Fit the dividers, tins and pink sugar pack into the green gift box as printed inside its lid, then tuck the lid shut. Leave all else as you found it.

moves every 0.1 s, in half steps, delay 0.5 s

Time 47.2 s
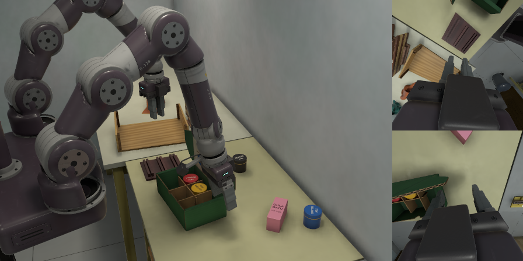C528 R511674474518598503544494410068e476553463 L457654571500600499425500434020e418547543

R618518537509500493500
R616518543509500491500
R607520546509500493500
R595518544509500495500
R580516538507500495500
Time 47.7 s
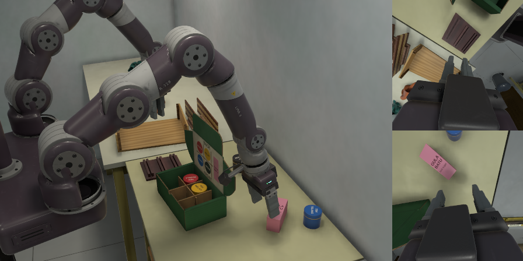C528 R539678472522597506545495411068e489563456 L457654571500600499425500434020e417547543

R551510525505500495500
R523502513
R505500505
R500498502502500498500
hold
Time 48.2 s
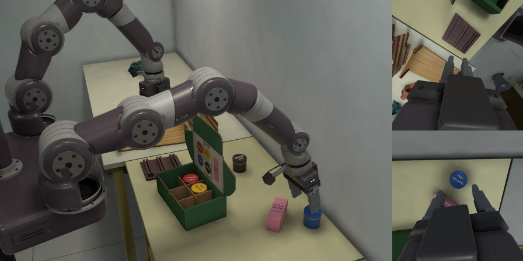C528 R566682482525596512545499411068e499586458 L457654571500600499425500434020e417547543

hold
hold
hold
hold
hold
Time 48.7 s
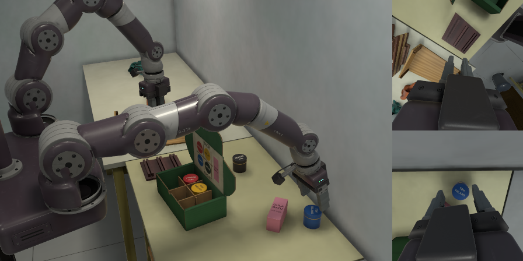C528 R574684485527595514545500411068e500596458 L457654571500600499425500434020e417547543

hold
R496504498
R497512494
R497522492
R499528494
R499526496
R498518498
R498508500498500498500
hold
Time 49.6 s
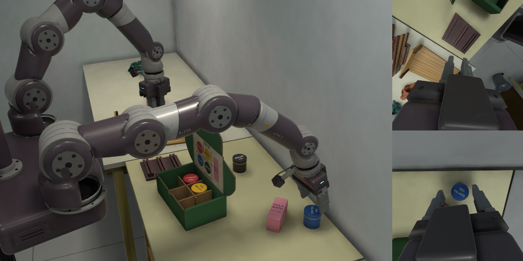C528 R574686485528595514545500411068e500596458 L457654571500600499425500434020e417547543

R496498499500500500500
hold
hold
R498498498500500500478
hold
